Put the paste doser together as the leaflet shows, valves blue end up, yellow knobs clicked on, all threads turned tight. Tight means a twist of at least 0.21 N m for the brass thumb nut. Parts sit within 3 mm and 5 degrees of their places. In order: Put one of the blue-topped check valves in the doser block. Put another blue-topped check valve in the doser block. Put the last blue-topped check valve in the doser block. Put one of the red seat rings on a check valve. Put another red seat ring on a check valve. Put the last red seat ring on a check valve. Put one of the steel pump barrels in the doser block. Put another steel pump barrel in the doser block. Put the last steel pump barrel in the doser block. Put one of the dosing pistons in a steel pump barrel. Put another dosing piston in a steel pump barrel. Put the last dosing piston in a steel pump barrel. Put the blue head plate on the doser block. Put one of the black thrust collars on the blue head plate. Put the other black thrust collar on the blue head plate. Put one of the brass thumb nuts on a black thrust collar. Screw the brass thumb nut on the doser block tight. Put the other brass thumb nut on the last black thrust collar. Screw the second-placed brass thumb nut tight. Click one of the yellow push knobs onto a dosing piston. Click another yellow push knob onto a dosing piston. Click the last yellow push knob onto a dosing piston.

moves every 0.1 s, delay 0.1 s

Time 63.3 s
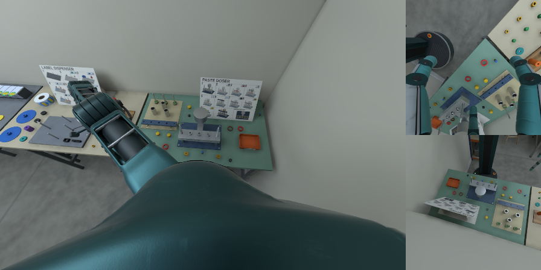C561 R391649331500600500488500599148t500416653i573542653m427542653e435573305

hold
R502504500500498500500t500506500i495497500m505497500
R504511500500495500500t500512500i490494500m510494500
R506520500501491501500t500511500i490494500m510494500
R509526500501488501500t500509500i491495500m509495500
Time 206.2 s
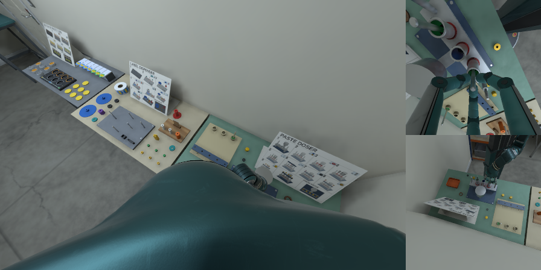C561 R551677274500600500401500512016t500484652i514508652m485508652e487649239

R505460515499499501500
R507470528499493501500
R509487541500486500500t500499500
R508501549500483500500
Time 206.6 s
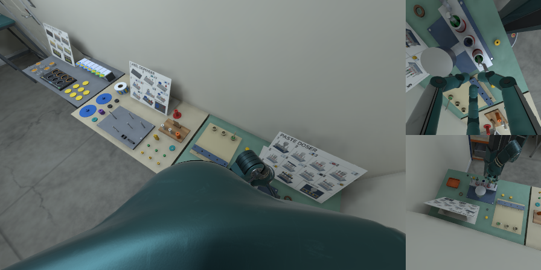C561 R553663281500600500400500508020t500482652i516509652m484509653e500650249

R506508551500483501500
R504512552501485500500
R504515552501486500500
R504518552501488500500
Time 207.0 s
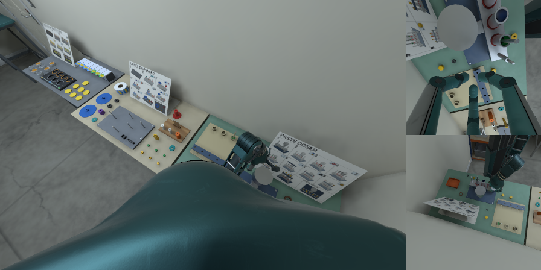C561 R556666303500600499401500483020t500482652i516509652m484509653e507649259

R503519552501489500500
R501521552501490500500
R501522551502491500500
R500522550502492500500
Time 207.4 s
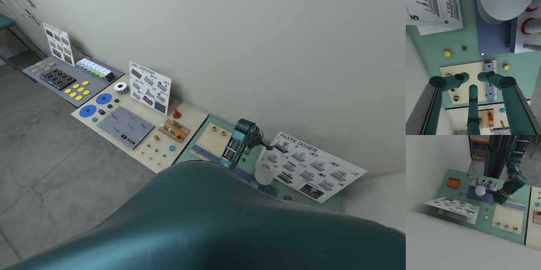C561 R558675329500600498407499464020t500482652i516509652m484509653e511646270

R499523549501492500500
R499525549501493499500
R499526549502493499500
R498525546502494500500
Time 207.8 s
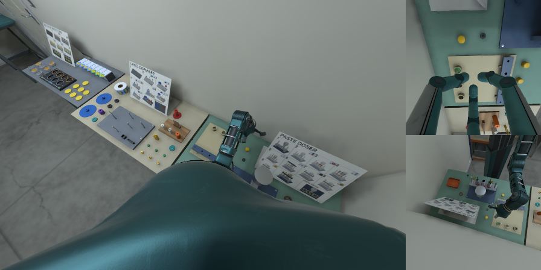C561 R558686350500600498411499454020t500482652i516509652m484509653e514640282

R498524541501495500500
R498520531501496500500
R498516521502497500500
R498510511
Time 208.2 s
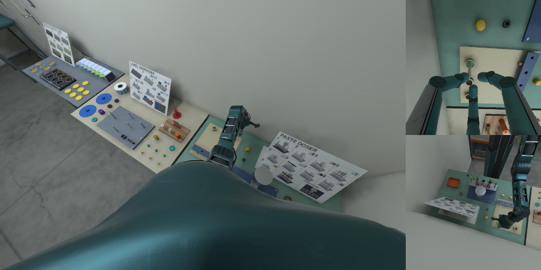C561 R557695366500600498415499447020t500482652i516509652m484509653e517631296

R499504503
hold
hold
hold
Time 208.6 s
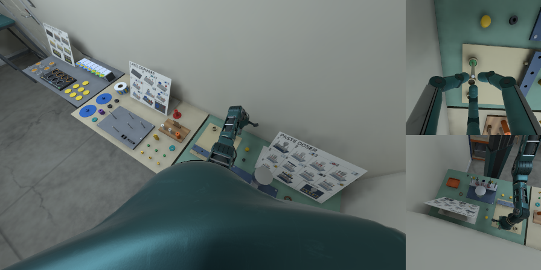C561 R556697368500600500416500447020t500482652i516509652m484509653e518630298

R501508501
R501516501
R500520500500500499500
R500521500
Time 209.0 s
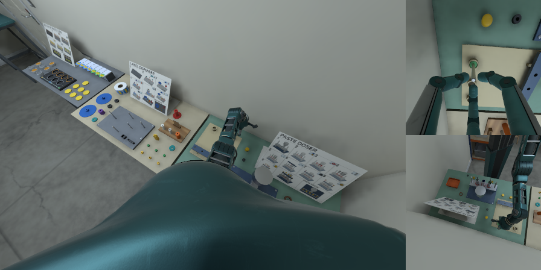C561 R557700369500600500415500447020t500482652i516509652m484509653e518629299

R500521500
R500519500
R500514500
R500509501
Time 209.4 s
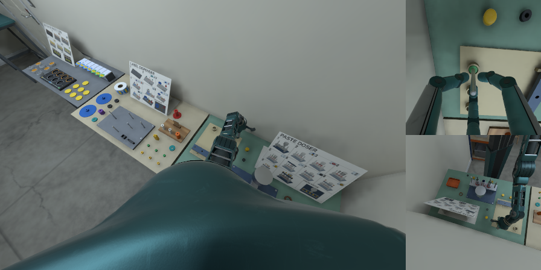C561 R557710368501600500416500446020t500482652i516509652m484509653e519625303

R500505500
hold
hold
hold
hold
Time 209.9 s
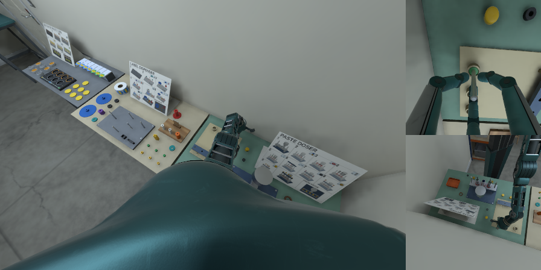C561 R557712369501600500416501446020t500482652i516509652m484509653e520622305

Rt500504500i496498500m505497500
hold
Rt500504500i496498500m505497500
Rt500504500i496498500m505497499
Rt500504500i496498500m505497499
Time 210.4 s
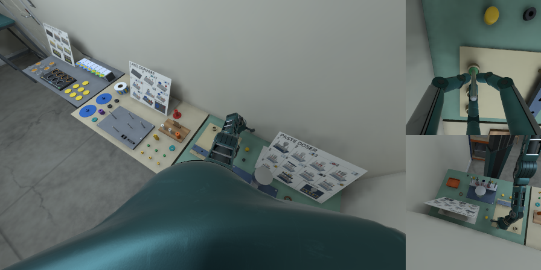C561 R557712369501600500416501446012t500486652i513507652m489507653e520622305

Rt500504500i496497500m505497500
Rt500502499i496498498m504498498
Rt500507496i490494493m510494493
Rt500512493i484491489m516491488
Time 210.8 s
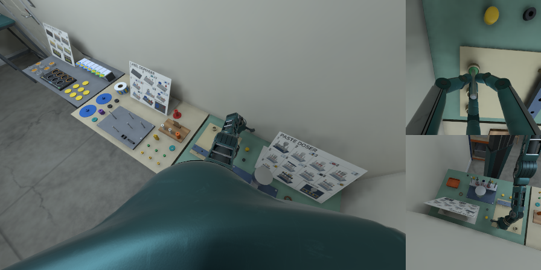C561 R557712369501600500416501446007t500488653i511506653m491505654e520622305

Rt500513492i483490488m517490488
R500496500t500512493i484490489
R500489500500500501500
R500482497
